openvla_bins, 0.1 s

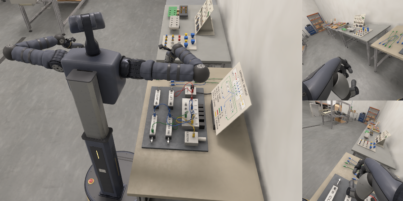R 96 -246 1748, -30 70 65, 6 -67 74, 12, tips 17 28 106, 17 66 108, 6 44 74, -10 40 66, -21 39 59. L -489 -322 1872, 36 78 52, -40 63 -67, 11, tips 17 -28 107, 18 -65 108, 6 -44 74, -10 -40 66, -22 -39 60. Base. Camera 1250, -4 -75 -66

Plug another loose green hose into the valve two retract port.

128 128 128 128 128 128 31 128 128 128 128 128 128 128 128 128 128 128 128 128 128 128 128 128 128 128 128 128 30 128 128 128 128 128 128 128 128 128 128 128 128 128 128 128 143 128 127
